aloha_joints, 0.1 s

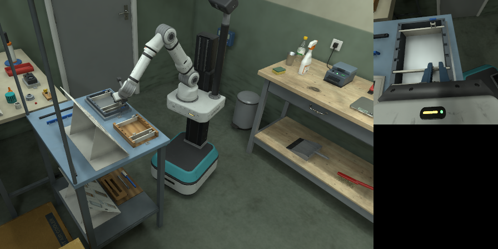R joints 13 27 113 -54 57 -50, 491 -254 59, -18 -65 -74, -96 27 0, 15. Torso joints 425. Base. Camera 1565 912 1071, -68 -41 -60, -56 83 7
[0.228, 0.475, 1.968, -0.937, 0.991, -0.874, 0.14, 0.425, 0.000, 0.000, 0.000]

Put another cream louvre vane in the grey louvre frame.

[0.229, 0.476, 1.966, -0.931, 0.991, -0.881, 0.00, 0.425, 0.000, 0.000, 0.000]
